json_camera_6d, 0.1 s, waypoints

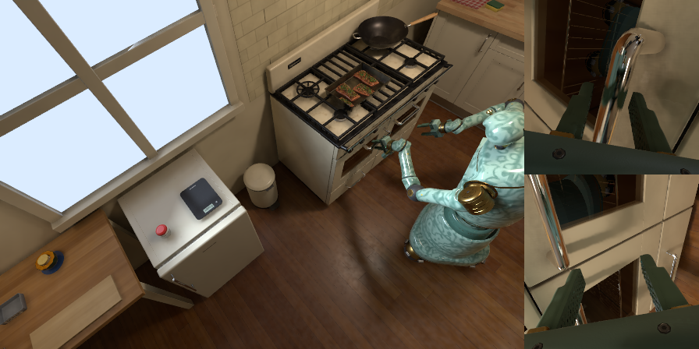R 1043 -291 1812, -51 -4 86, 61 69 39, 59. L 736 -195 1801, -40 -15 91, -49 -80 -35, 38. Base. Camera 2218, -13 -51 -85
{"right": {"position": [1.043, -0.291, 1.812], "rotation": [0.604, -0.726, 0.329, 0.610, 0.687, 0.395], "gripper": 0.059}, "left": {"position": [0.736, -0.195, 1.801], "rotation": [-0.774, 0.584, -0.246, -0.492, -0.799, -0.346], "gripper": 0.038}, "base": [0.000, 0.000, 0.000]}

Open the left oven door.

{"right": {"position": [1.043, -0.291, 1.812], "rotation": [0.604, -0.726, 0.330, 0.610, 0.687, 0.395], "gripper": 0.059}, "left": {"position": [0.730, -0.197, 1.814], "rotation": [-0.779, 0.582, -0.234, -0.492, -0.799, -0.347], "gripper": 0.038}, "base": [0.000, 0.000, 0.001]}
